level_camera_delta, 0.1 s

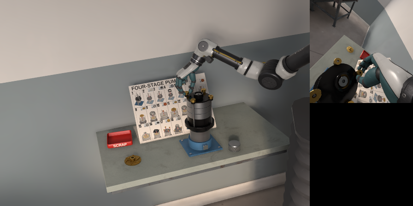R 94 598 1369, 1 100 1, -98 1 -18, 13, tips 15 32 123, 23 61 125, 6 59 125, -10 41 57, -21 41 52. Base. Camera 880, -4 43 90, 100 9 0

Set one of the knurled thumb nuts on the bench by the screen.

R500499500499454501487t501516495i499491497m500492496r499501499l500501499 B500500500
